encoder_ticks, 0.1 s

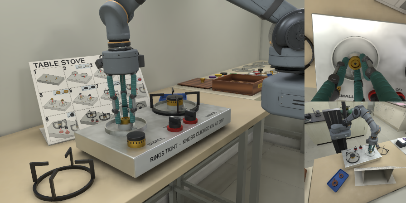R joints -80 54 45 80 -17 64 140, 483 345 104, 0 0 -100, 75 -66 0, 33. Torso joints 799. Camera -94 811 356, 68 -69 -27, -72 -69 -5
1143,2661,2557,2964,1850,2778,3638,33,799

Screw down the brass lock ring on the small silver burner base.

1139,2667,2557,2964,1856,2776,3664,0,799
